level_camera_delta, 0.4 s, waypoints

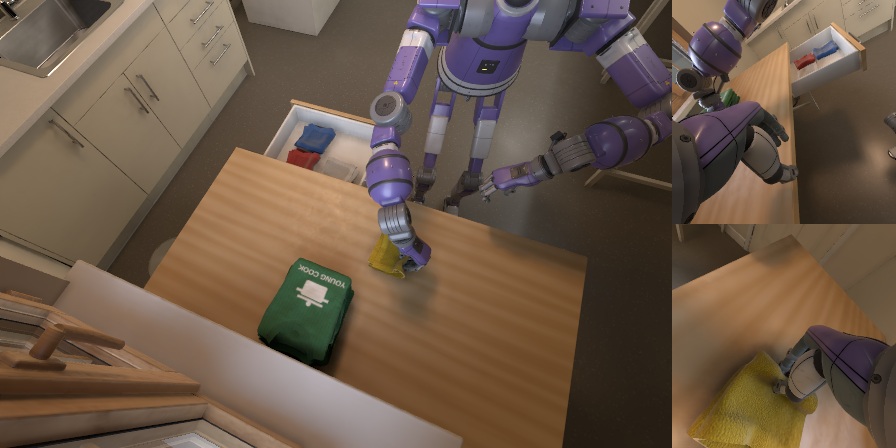R 132 975 354, -25 97 0, 90 23 -38, 6, tips 15 30 124, 22 50 125, 4 51 127, -13 48 122. L 390 883 514, 0 100 0, 100 0 -7, 40, tips 15 -19 124, 21 -75 125, 4 -74 125, -13 -75 121. Base. Camera 1816, -7 90 44, 100 8 0

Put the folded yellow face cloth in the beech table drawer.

R495467509501500499495t506548475i496471484m502483491r500499500 L500500500500500500499t500500500i501500500m500500500 B500500500
